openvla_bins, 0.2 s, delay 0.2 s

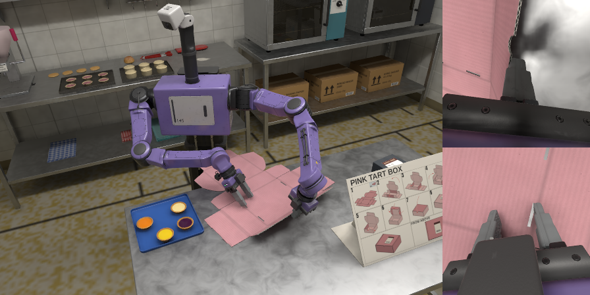R 105 216 1473, 55 82 16, -52 49 -70, 50. L 281 251 1322, -11 67 73, 58 64 -50, 0. Base. Camera 1838, -7 -84 -54

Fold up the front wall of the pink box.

128 128 128 128 128 128 136 119 117 138 110 135 118 0 128 128 128
